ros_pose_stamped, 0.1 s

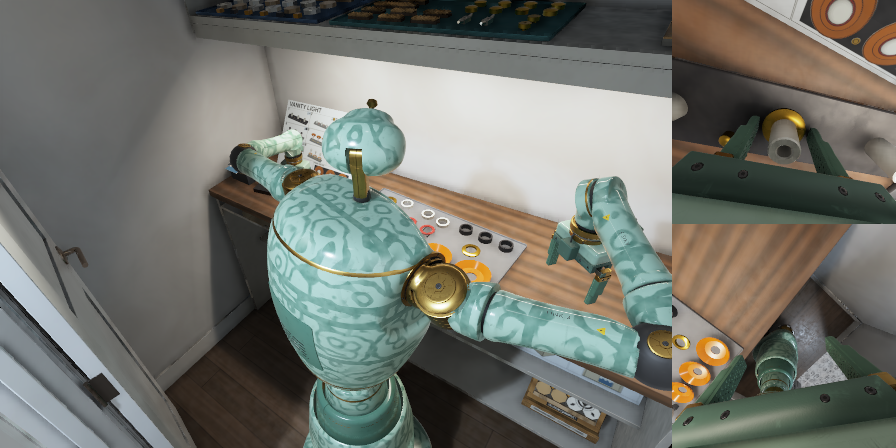R 370 -335 1087, -2 0 -100, -39 -92 1, 110. L 292 688 875, 0 -2 -100, 44 -90 2, 67. Base. Camera -338 -549 1772, 42 66 -63, 79 -60 -10
right_pose: {position: {x: 0.3701, y: -0.3353, z: 1.0873}, orientation: {x: 0.980, y: -0.200, z: -0.009, w: 0.003}}
right_gripper: {position: 0.1100}
left_pose: {position: {x: 0.2915, y: 0.6876, z: 0.8755}, orientation: {x: 0.974, y: 0.227, z: -0.002, w: 0.008}}
left_gripper: {position: 0.0667}
base: {forward: 0.0000, left: 0.0000, turn_left: 0.000}

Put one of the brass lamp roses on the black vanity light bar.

right_pose: {position: {x: 0.3702, y: -0.3355, z: 1.0872}, orientation: {x: 0.980, y: -0.200, z: -0.009, w: 0.003}}
left_pose: {position: {x: 0.2918, y: 0.6877, z: 0.8791}, orientation: {x: 0.974, y: 0.227, z: -0.001, w: 0.008}}
base: {forward: 0.0000, left: -0.0002, turn_left: 0.000}
